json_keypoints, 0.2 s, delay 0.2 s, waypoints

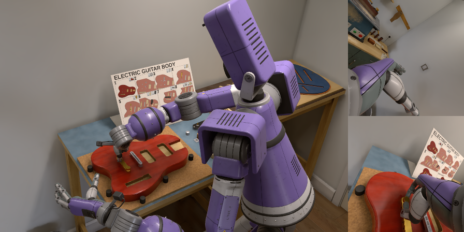R 542 51 67, 0 0 -100, 51 -86 0, 5, tips 17 32 106, 18 60 108, 6 45 63, -10 42 56. L 430 432 309, 72 -70 0, -69 -71 12, 96, tips 15 12 123, 21 -106 124, 4 -106 125, -13 -107 122. Base. Camera -185 1080 1181, 35 -74 -58, -89 -46 5
{"right": {"points": [542.1, 50.6, 187.2, 536.1, 61.5, 67.2, 548.9, 39.9, 67.2], "thumb": [16.6, 32.3, 106.4], "index": [18.2, 60.2, 108.2], "middle": [6.5, 44.6, 63.1], "ring": [-9.9, 42.4, 55.9]}, "left": {"points": [344.1, 515.0, 308.7, 390.3, 390.2, 316.4, 470.4, 472.9, 302.1], "thumb": [15.0, 12.0, 123.1], "index": [21.1, -105.6, 124.2], "middle": [4.0, -106.2, 125.3], "ring": [-12.5, -106.9, 121.5]}, "base": [0.0, 0.0, 0.000]}

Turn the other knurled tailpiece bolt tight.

{"right": {"points": [544.5, 50.3, 187.1, 535.6, 60.1, 67.1, 552.7, 39.7, 67.1], "thumb": [16.7, 30.8, 106.4], "index": [18.3, 61.5, 108.1], "ring": [-9.9, 42.0, 56.1]}, "left": {"points": [345.0, 515.8, 308.9, 389.3, 390.3, 315.9, 470.6, 471.9, 302.4]}, "base": [-0.3, -0.4, 0.000]}
